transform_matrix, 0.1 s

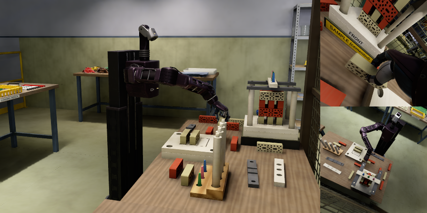R 564 5 123, 1 0 -100, 97 24 1, 24, tips 12 21 104, 19 58 105, 6 58 105, -8 35 48, -18 34 43. Base. Camera 1174 -1701 586, -50 84 -21, 86 51 0
matrix: -0.244 0.970 0.005 0.564 0.970 0.244 0.003 0.005 0.002 0.006 -1.000 0.123; gripper: 0.024; thumb: 0.012 0.021 0.104; index: 0.019 0.058 0.105; middle: 0.006 0.058 0.105; ring: -0.008 0.035 0.048; little: -0.018 0.034 0.043
base: 0.000 0.000 0.000

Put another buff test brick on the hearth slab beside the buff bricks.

matrix: -0.244 0.970 0.000 0.560 0.970 0.244 0.002 -0.056 0.002 0.000 -1.000 0.128; gripper: 0.009; thumb: 0.015 0.045 0.095; index: 0.018 0.045 0.101; middle: 0.005 0.046 0.101; ring: -0.008 0.036 0.048
